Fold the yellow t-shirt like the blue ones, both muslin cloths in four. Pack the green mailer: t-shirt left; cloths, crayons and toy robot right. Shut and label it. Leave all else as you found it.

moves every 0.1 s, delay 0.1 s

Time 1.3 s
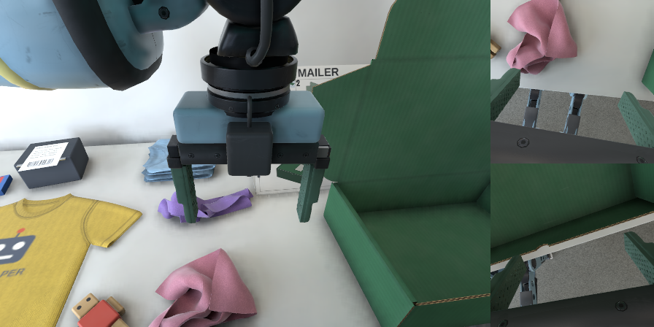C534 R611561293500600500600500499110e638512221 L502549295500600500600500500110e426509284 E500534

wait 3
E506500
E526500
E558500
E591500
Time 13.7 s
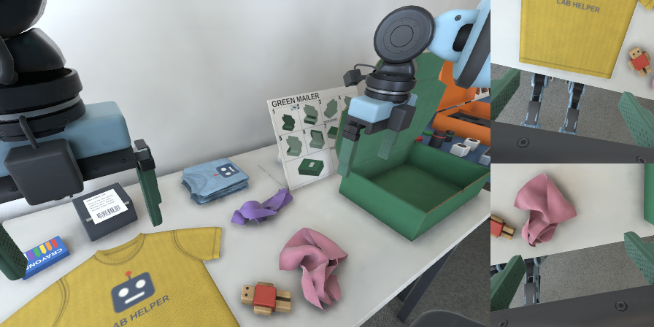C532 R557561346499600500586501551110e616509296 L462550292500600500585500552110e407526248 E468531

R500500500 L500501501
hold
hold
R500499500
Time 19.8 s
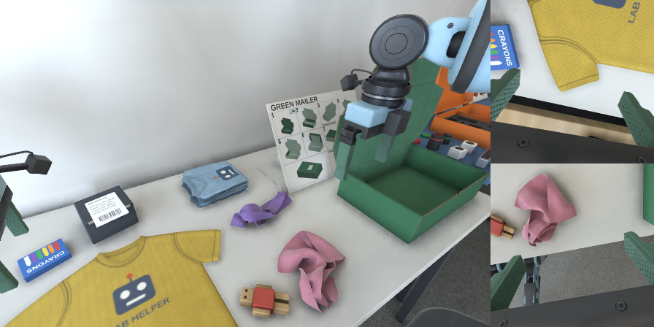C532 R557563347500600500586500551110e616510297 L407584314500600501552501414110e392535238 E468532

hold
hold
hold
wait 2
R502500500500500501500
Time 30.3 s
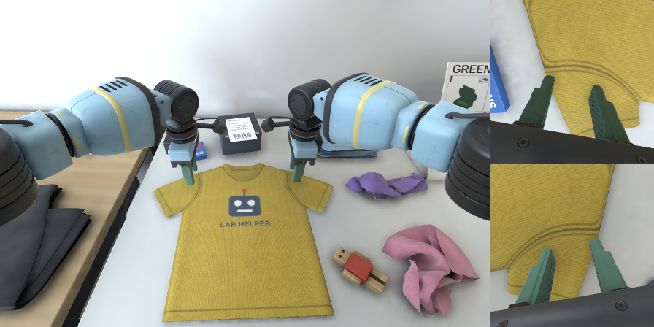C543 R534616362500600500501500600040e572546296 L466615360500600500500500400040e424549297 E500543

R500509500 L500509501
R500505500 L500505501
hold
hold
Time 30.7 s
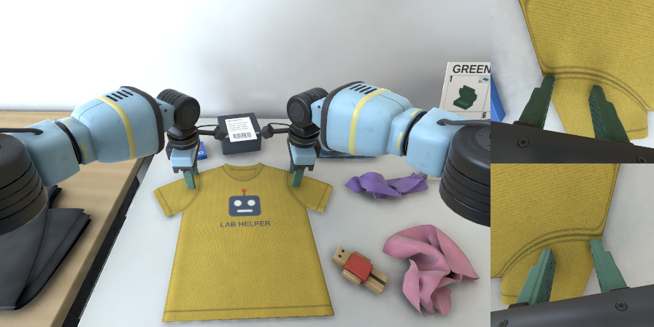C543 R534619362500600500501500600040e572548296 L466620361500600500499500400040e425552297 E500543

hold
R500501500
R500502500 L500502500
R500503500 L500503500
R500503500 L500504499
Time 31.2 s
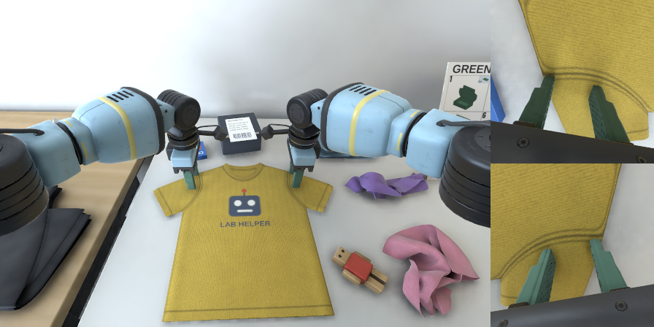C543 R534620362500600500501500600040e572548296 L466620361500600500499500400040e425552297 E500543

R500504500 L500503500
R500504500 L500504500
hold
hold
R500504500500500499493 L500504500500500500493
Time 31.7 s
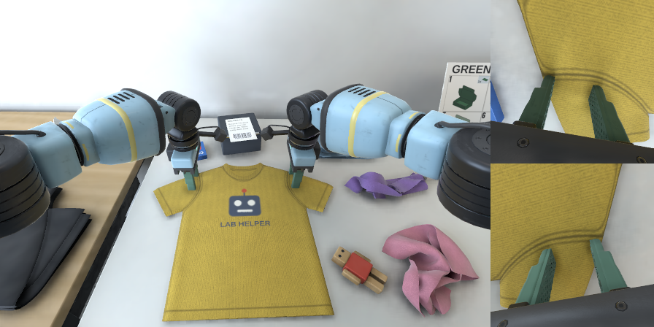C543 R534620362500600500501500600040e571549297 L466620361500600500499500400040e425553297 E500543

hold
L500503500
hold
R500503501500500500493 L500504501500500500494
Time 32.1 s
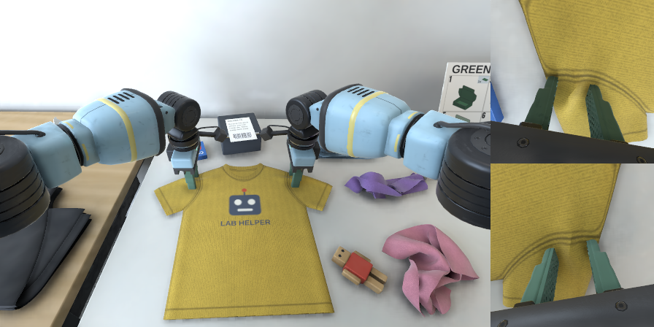C543 R534620362500600500501500600033e571549297 L467620361500600500499500400033e425553297 E500543

hold
L500503500500500500497
R500504500 L499503500500500500490
R500504500500500500494 L499504501500500500496
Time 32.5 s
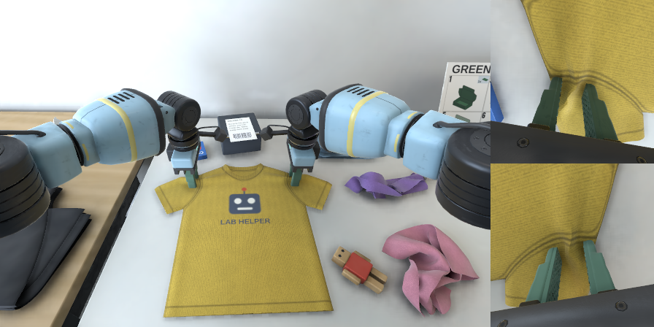C543 R534620362500600500501500600026e571549297 L467620361500600500499500400018e425553297 E500543

hold
R500503501500500500497
hold
R500504501
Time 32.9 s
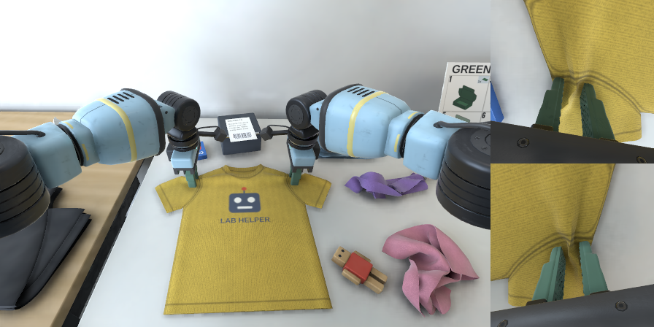C543 R534620362500600500501500600018e571549297 L467620361500600500499500400020e425553297 E500543

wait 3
R501504500500500500503
hold
hold
R500503500500500500497
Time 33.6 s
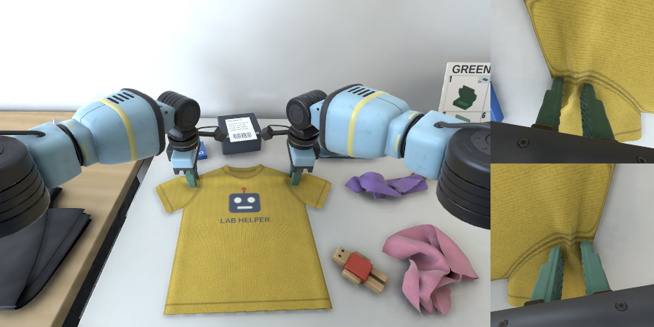C543 R534620362500600500501500600021e571549297 L467620361500600500499500400020e425553297 E500543

hold
R500504501
hold
hold
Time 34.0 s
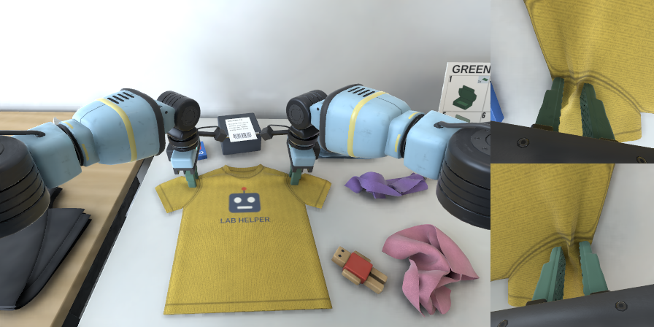C543 R534620362500600500501500600018e571549297 L466620361500600500499500400020e425553297 E500543

R501504500
hold
R501504500500500499503
hold
hold
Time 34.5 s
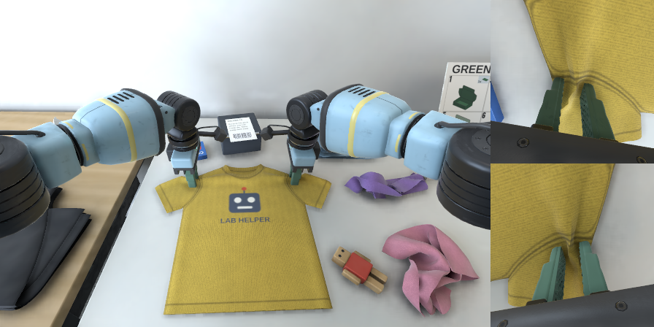C543 R534620362500600500501500600021e571549297 L467620361500600500499500400020e425553297 E500543

R500504500500499500497
hold
R501504501500500500500
hold
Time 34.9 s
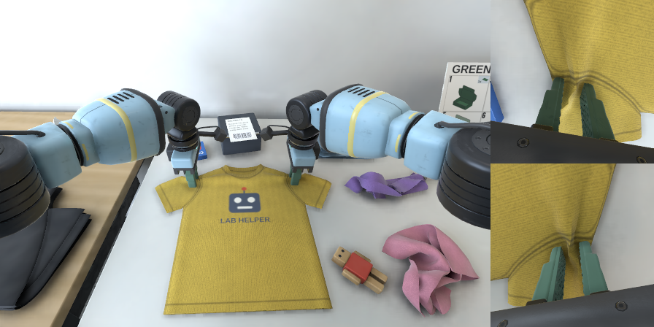C543 R534620362500600500500500600018e571549297 L467620361500600500499500400020e425553297 E500543

hold
hold
R500504500500500500503
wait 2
R501504500500500499497
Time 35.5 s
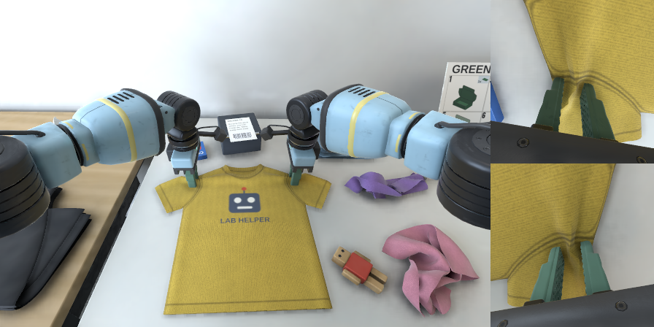C543 R534620362499600500501500600021e572549297 L467620361500600500499500400020e425553297 E500543

hold
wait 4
R500503501500500500503
R500504501
hold
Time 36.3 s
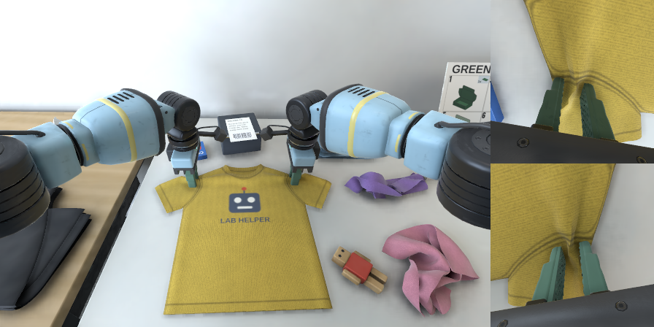C543 R534620362500600500501500600018e571549297 L467620361500600500499500400020e425553297 E500543

R501504500500500500497
hold
R500504500500500500490
hold
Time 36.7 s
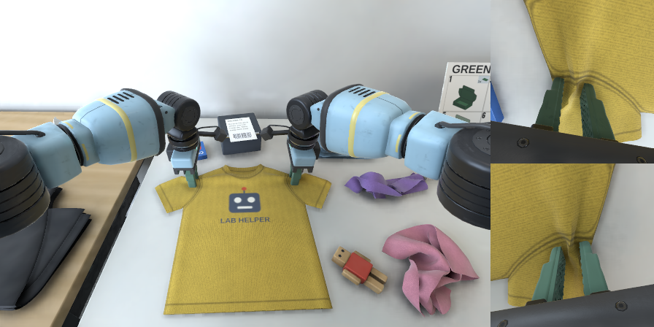C543 R534620362500600500501500600018e572549297 L467620361500600500499500400020e425553297 E500543

R501504501500500499510
hold
R500504500
hold
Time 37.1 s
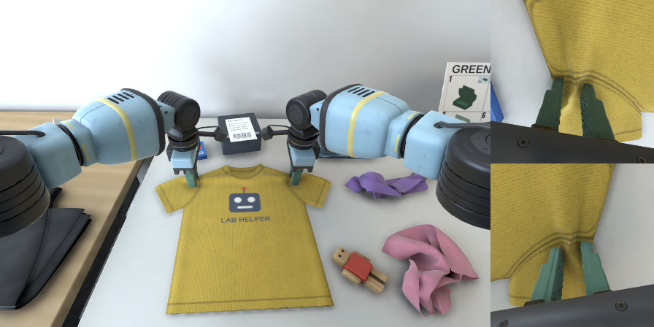C543 R534620362500600500501500600020e571549297 L467620361500600500499500400020e425553297 E500543

hold
hold
hold
R500504500500500500493 L500504500500500501493
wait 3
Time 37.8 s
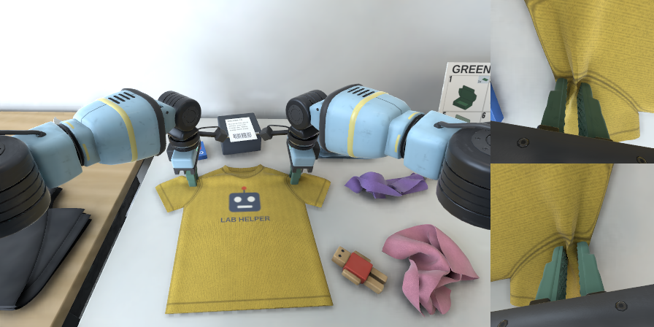C543 R534620362500600500501500600013e571549297 L467620361500600500499500400013e425553297 E500543

R501504500500500500495 L499504501500500500495
hold
R501504500500500500497 L499504500500500500497
hold
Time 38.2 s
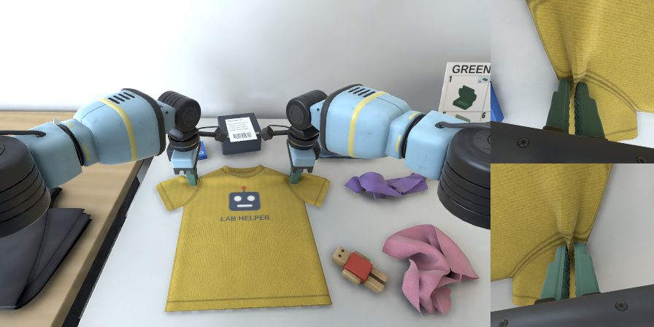C543 R534620362500600500501500600007e572549297 L467620361500600500499500400007e425553297 E500543

hold
hold
hold
R501503501499499499490 L499504501500500500490
R501504501
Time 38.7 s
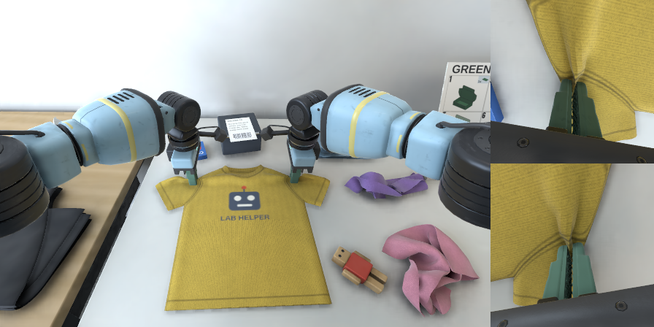C543 R534620362500600500500500600004e571549297 L467620361500600500499500400003e425553297 E500543

R500504500500500500500
hold
hold
hold
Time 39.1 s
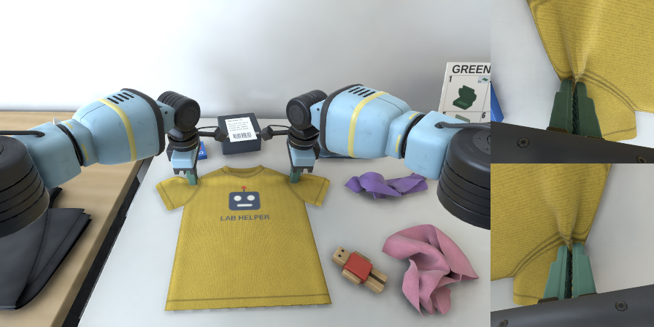C543 R534620362500600500501500600004e572549297 L467620361500600500499500400003e425553297 E500543

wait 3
R501499500 L499498501
R501493500501500499500 L499493501501500501500
R501485500503500499500 L499485501502500501500
R501479499503500500500 L499479501503500500500
R501475499503500500500 L499475501504500500500
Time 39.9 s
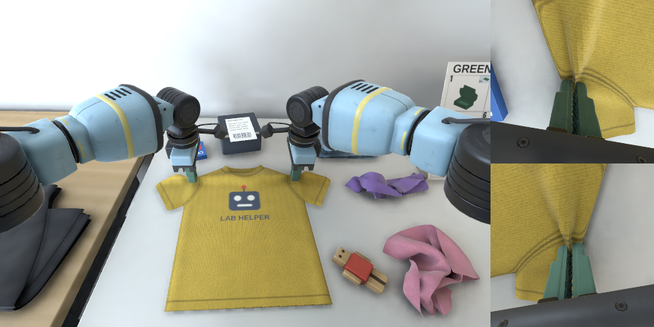C543 R534617362501600502500498600004e574547296 L466617361499600501499501400003e424551296 E500543

R501473500503500500500 L499473502504500500500
R501471500504500500500 L499471503504500500500
R501470500505500500500e510479497 L500470503504500500500e494480499
R501470502506500500500e509478496 L500470503506500500500e491482498
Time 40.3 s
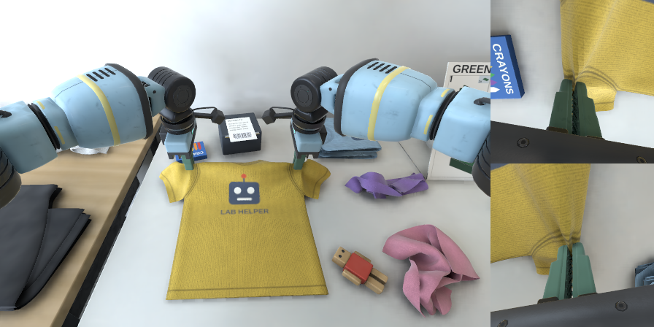C543 R534606362500600507501493600004e579540295 L466605362500600508499508400003e419545296 E500543

R500470503507500500500 L500469504507500500500e491482497
R500471504508500500500 L500470504508500500500e491483497
R499469505508500500500 L500469505508500500500
R500470505508500500500 L500471505508501500500
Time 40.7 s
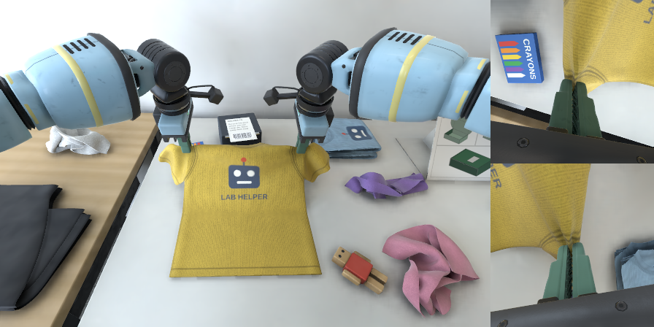C543 R534591363501598519501481598004e584529293 L466591364500598519499519402003e415535295 E500543

R500469505508500500500 L500470505508500500500
R500470505508500500500 L500469505508500500500
R500470506508500500500 L500469505508500500500
R500470506508500500500e504484494 L500470506509500500500
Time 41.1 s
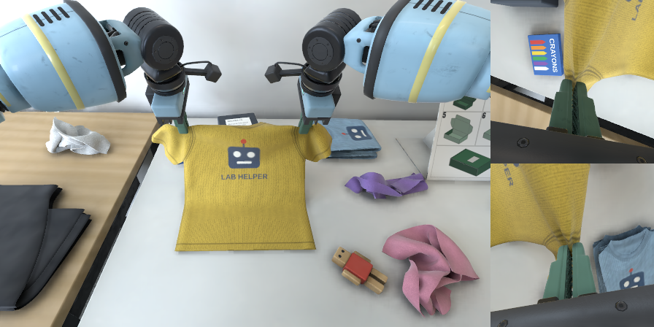C543 R534577365501595531500469595003e587523291 L466577366500595531499531405003e412530293 E500543

R500469506508500500500e503483494 L500470506508500501500
R499469505508500500500e503485494 L500469505508500501500
R499469506508500500500e501486495 L500469506508500500500
R500470506508500500500 L500471506508500500500
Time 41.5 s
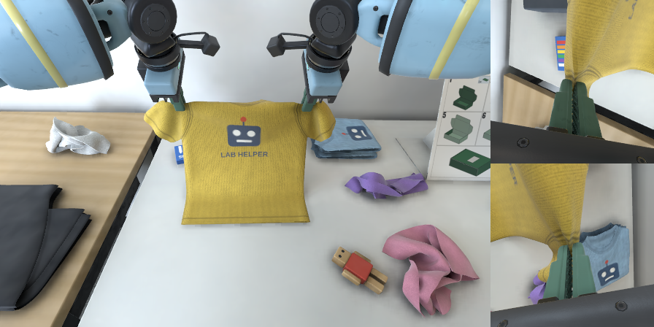C543 R534565367501591541501459591003e587518289 L466565368500591541499541409003e411525292 E500543

R500469506508500500500 L500469507508500500500e499485495
R500470506508500500500 L500469506508500500500e500486496
R500469507508500500500 L500469506508500500500e501488497
R500470507508500500500 L500470507508500500500e501488496
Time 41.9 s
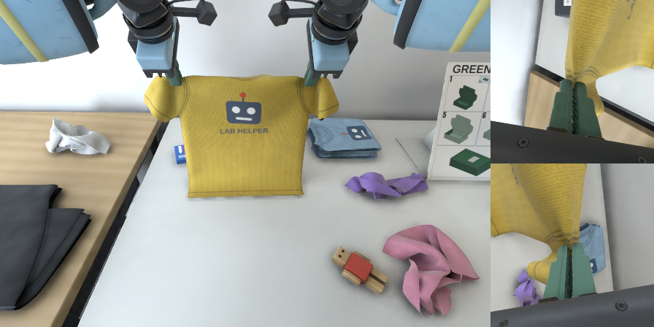C543 R534552370501586551501449586003e588512287 L466552371500586551499551414003e411519290 E500543

R500471507508500500500 L500471507508500500500e501488496
R500474506507500500500 L500474506507500500500e502489497
R500477505506500500500 L500478505506500500500
R500483504504500499500 L500483504504500500500
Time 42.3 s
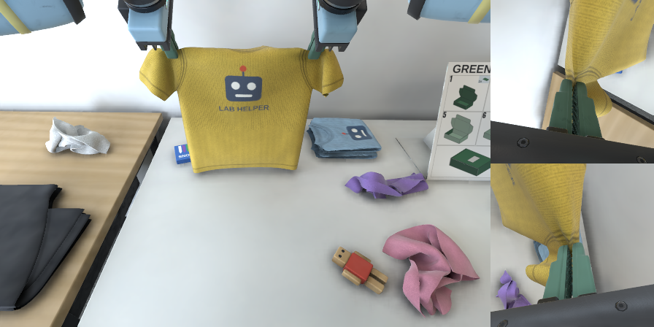C543 R534539373501580560501440580003e587508285 L466539373500580560499560420003e411514288 E500543

R500487504503500500500 L500487503503500500500
R499493502502500500500 L500493502
L500497501501500500500
R500500500
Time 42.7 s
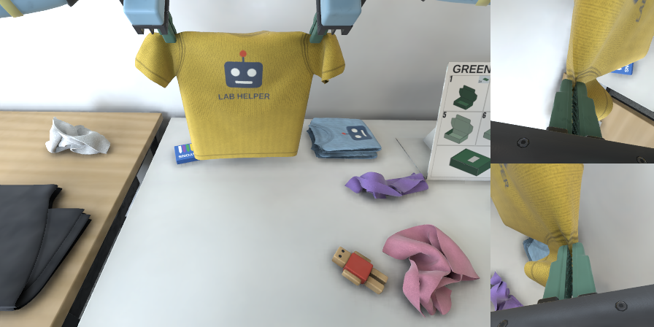C543 R534534374501577564500436577003e586506284 L466534375500577564499564423003e412512288 E500543

hold
hold
hold
hold
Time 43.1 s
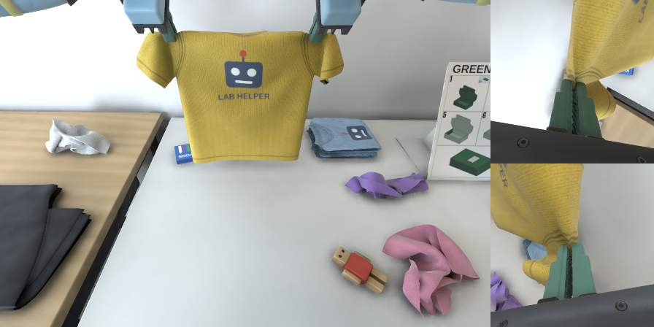C543 R534534374501577564500436577003e587506284 L466533375500577564499564423003e412512288 E500543

hold
hold
hold
hold
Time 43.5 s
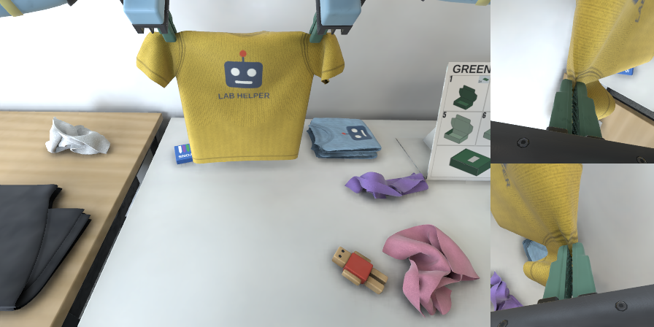C543 R534534374501577564500436577003e587506284 L466534375500577564499564423003e412512288 E500543

hold
hold
hold
hold
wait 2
